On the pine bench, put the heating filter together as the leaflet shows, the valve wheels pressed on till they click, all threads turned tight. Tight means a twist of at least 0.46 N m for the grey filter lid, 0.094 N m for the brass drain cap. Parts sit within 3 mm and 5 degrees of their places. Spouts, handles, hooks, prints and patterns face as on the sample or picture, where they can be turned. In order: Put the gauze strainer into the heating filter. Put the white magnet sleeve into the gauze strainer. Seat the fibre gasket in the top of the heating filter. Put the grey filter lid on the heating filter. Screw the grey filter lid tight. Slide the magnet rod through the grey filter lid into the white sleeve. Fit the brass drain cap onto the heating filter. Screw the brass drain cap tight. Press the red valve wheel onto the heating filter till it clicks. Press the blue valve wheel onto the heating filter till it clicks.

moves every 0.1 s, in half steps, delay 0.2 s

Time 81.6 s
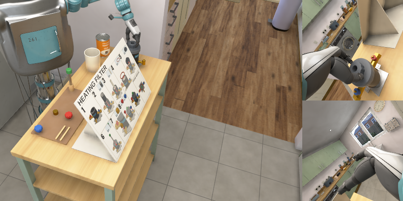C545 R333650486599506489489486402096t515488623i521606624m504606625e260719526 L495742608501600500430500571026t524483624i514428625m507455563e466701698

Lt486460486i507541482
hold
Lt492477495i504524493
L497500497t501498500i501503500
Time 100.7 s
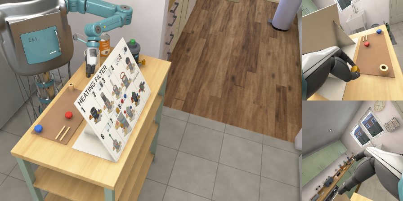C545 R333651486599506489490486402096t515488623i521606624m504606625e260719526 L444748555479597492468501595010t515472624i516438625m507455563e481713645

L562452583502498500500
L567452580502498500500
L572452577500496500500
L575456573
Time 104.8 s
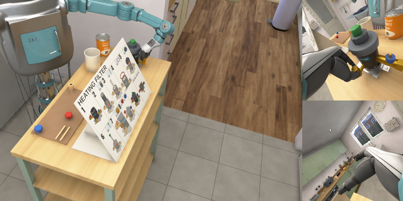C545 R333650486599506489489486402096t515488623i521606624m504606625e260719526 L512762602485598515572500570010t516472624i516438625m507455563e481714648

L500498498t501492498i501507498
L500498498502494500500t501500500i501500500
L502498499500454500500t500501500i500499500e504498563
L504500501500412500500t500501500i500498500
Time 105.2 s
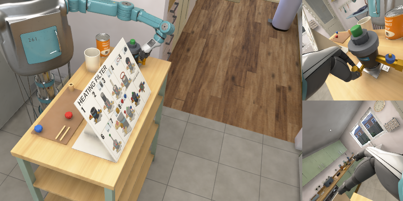C545 R333650486599506489489486402096t515488623i521606624m504606625e260719526 L512762602484597516571500571011t516473624i516437625m507455563e481714648

L502500507500390500500t500501500i500498500
L502498507498388500500t501502500i500497500
L501498504498394500500i500497500
L501498504498400500500t499499500i499500500m500501503
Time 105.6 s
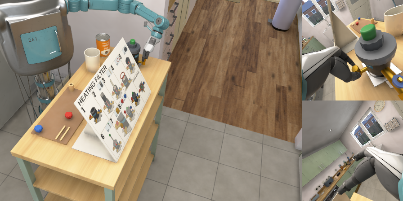C545 R333650486599506489490486402096t515488623i521606624m504606625e260719526 L512762602478597503507498600015t516475624i516434626m507455563e478713675

L500500502498428500500t499494500i500505500m499501511
L500500502496466501500
Lt499495500i500506500
L500502498500500500500t500496499i500504499
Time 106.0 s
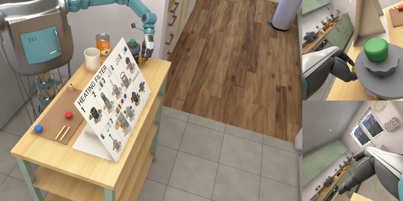C545 R333650486599506489489486402096t515488623i521606624m504606625e260719526 L512761602480597491457500590011t515473625i515436626m506457572e473709688

L500502498502524500500t501489497i502510497m500500498
L500502498500562500500t502483495i503516494m500500497
L501502494500590500500t502482495i503517494m500500497e533518423
L499502494500604500500t501482495i502518494m500500497
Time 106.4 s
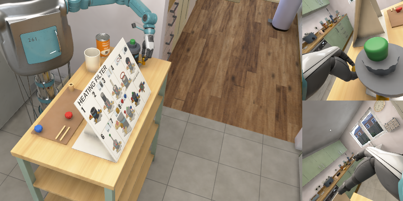C545 R333650486599506489489486402096t515488623i521606624m504606625e260719526 L512762602478597497484500599009t516471624i516437626m506456572e475711684

L498500493500610500500m500500497
L497502495500612500500m500500497
L495502495500600500500t500488497i502511497m500500499
L497498497502560500500t500497499i501503499m500500501
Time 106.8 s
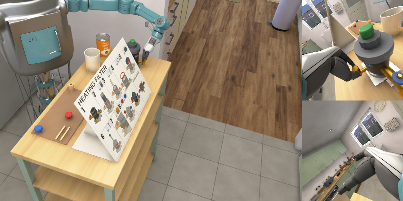C545 R333650486599506488489486402096t515488623i521606624m504606625e260719526 L512762602482598513559501581010t516472625i515438625m506456568e481714658

L498498500502508500500t500501500i500499500m500500502
L501500502502448499500t500501500i500498500e499498580
L505500503500406498500t500501500i500497500
L502500507500388500500t500501500i500497500
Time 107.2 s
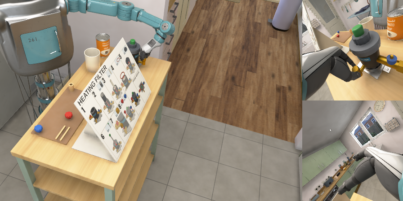C545 R333651486599506489489486402096t515488623i521606624m504606625e260719526 L512762601482597514560500580013t516474625i516437626m506456570e482714654

L502498507500388500500t501503500i500496500
L501498504498394500500t500502500
L501500504498402500500t499496500i499502500m500500504
L500500502498434500500t499493500i500505500
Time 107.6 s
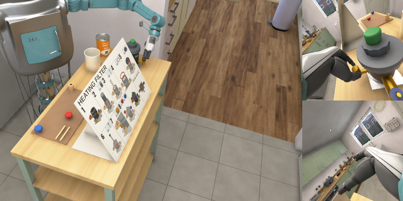C545 R333650486599506489490486402096t515488623i521606624m504606625e260719526 L512762602478598498485499599017t516476625i516432626m506456570e476711681

L500500500t499493500
Lt500498500i501506500
L500502498t500495499i500504499
L500502498500530500500t501488497i501509497m500500498
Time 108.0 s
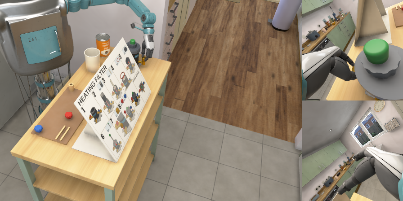C545 R333651486599506489489486402096t515488623i521606624m504606625e260719526 L512762602480598491457500590012t515473625i516437626m506456574e473709688

L500502498500568500500t502481494i502514495m500500497
L499502494500594502500t502480494i503517494m500500497e535518416
L499502494500606502500t501482494m500500497
L498500493500612500500m500500497
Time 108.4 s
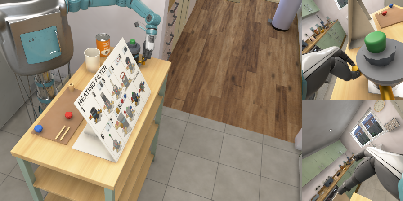C545 R333650486599506489489486402096t515488623i521606624m504606625e260719526 L512762602477597502507500600009t516471625i516437625m506456571e477712678

L496502493500614500500m500500497
L495500495500594500500t500490497i501510497m500500499
L495498497502550500500t500499500i500501500m500500502
L498498500502494499500t500500501i500498500
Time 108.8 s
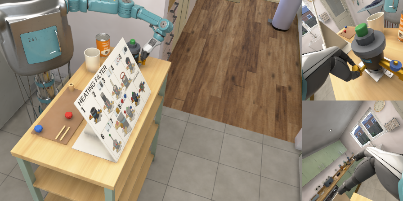C545 R333651486599506488489486402096t515488623i521606624m504606625e260719526 L512762602483597514567501574010t516472624i516438625m506456568e481714649

L503498503502438499500t500500499i500497500e498496596
L505500505500400500500t500500499i500497500
L502500507500386500500t501501499i500497500
L501498504500388500500t501503500i500496500
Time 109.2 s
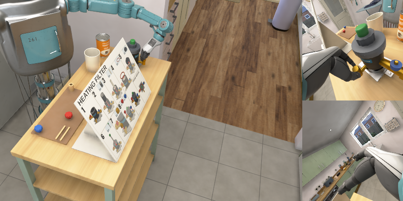C545 R333651486599506489490486402096t515488623i521606624m504606625e260719526 L512762602480597509539499592014t516474624i516435625m506456571e481714663

L501498504498396500500t500502500m500500501
L501500504498408500500t499497500i499502500m500501504
L500500502498444500500t499494500i499504500
L500502500498478500500
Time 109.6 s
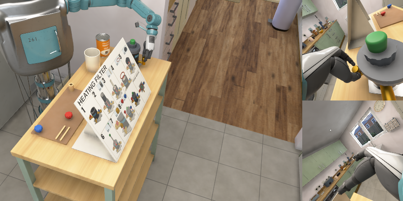C545 R333650486599506489489486402096t515488623i521606624m504606625e260719526 L513762602479598493466499594017t516476624i516432625m506456572e474710686

Lt500501500i500505500
L500502498500506500500t500501500i500505500
L500502498500540500500i500505500
L499502496500574500500t500493499i500503499m500500499
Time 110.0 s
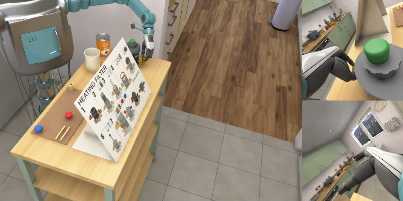C545 R333651486599506489489486402096t515488623i521606624m504606625e260719526 L512762602479598492461500592013t515475625i515437626m506457574e473709688

L499502496500596502500t501487497i502510496m500500497
L497500495500608500500t502482495i503515494e539518382
L497500495500612500500t501482495i503516494m500500497
L497500495500614498500i502516494m500500497
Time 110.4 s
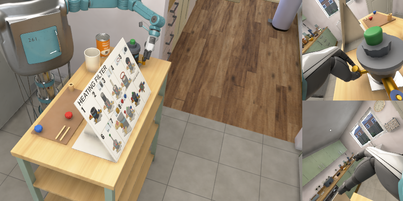C545 R333650486599506489489486402096t515488623i521606624m504606625e260719526 L512762602478597505521500598010t515472624i516438625m507457572e480713670

L495498497500586500500m500500497
L496498499502540500500m500500497
Lm500500497
hold
